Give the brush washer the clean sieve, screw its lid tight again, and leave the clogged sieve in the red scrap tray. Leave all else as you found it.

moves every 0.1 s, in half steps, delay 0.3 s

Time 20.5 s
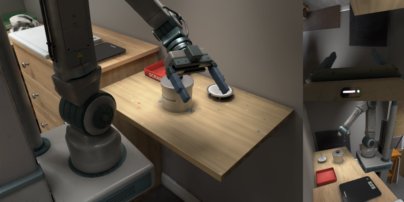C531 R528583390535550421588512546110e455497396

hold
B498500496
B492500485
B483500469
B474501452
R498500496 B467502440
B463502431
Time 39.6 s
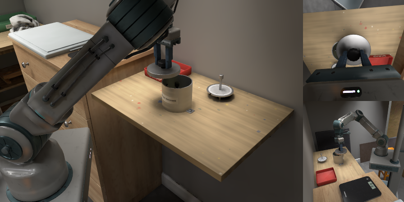C531 R504593462500600500439500579038e490529375

R459566513500600500500e467478538
R474578508500600500500e480490540
R489586503499594502500
R496584500500584500500
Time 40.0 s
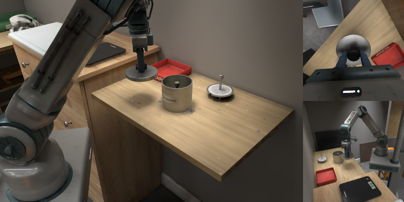C531 R486600468500600500504500600038e479518384

R498562499500556500500
R498538499500526500500
R498526499500508500500
R501522498
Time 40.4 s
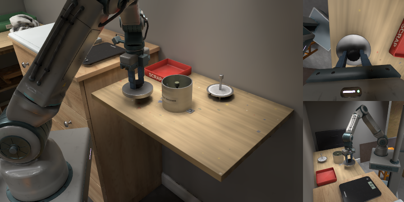C531 R483619469500600500569500572038e476518394

R500512500
R500504500
hold
hold
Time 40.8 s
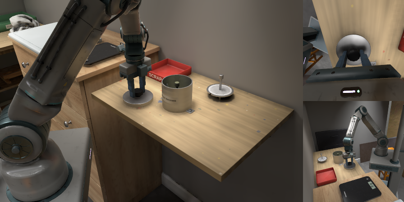C531 R483624469500600500574500568038e477519396

R500500500499500502516
hold
hold
hold
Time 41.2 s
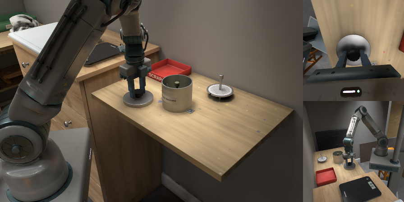C531 R483625469500600500574500568038e477519396

R501486498501502498500
R506458499501508498500
R513436494503522495483
R522430490508542491500
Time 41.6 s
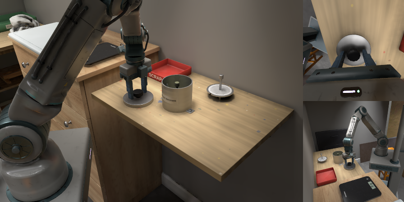C531 R483625469500600500574500567054e478519396

R534436483514560490500
R542442481518570490500
R549448478520576491500
R551452478521578492500
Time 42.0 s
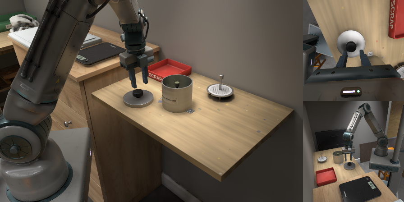C531 R486612468505600504586494550037e470513391

R553458474525576494500
R555468473526576495500
R555482473528576496500
R556492474531574500500
